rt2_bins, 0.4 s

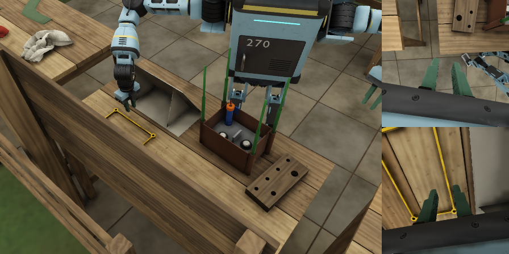R 266 -588 120, -1 -1 -100, -87 50 0, 28. L 352 351 391, 21 -21 -96, -71 -70 0, 24. Base. Camera 1245 -132 1195, -64 -11 -76, -17 99 0

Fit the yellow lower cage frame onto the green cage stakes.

0 128 130 100 128 128 128 191 128 128 128 128 128 128 200 128 128 128
